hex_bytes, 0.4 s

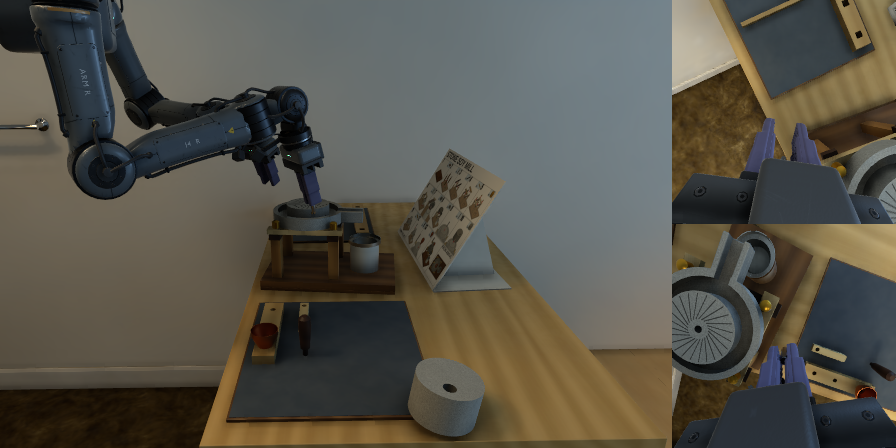R -54 289 1038, 22 97 13, 51 -1 -86, 8. L -184 317 1330, 22 92 32, 82 1 -57, 23. Base. Camera 528, 0 32 95, 100 1 0

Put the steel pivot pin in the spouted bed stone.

9DA4137F280A7EF807FFF800800800800800800C21800800800
